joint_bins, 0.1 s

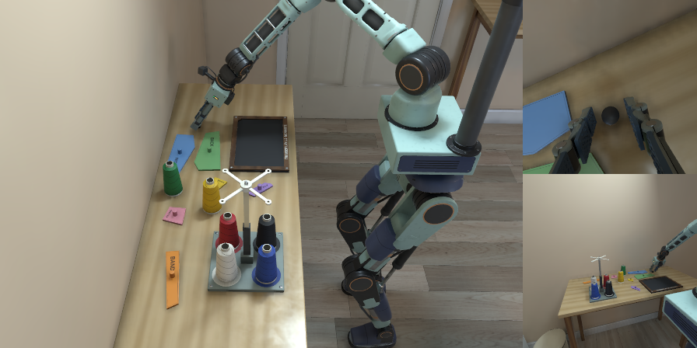R joints 47 63 37 91 90 -17 58, 675 -222 30, 52 -7 -85, -17 -99 -2, 42. Torso joints 391. Base. Camera 446 1174 1057, 1 -74 -67, -100 -1 1

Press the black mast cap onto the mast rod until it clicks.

128 128 128 128 127 128 129 78 128 128 128 128
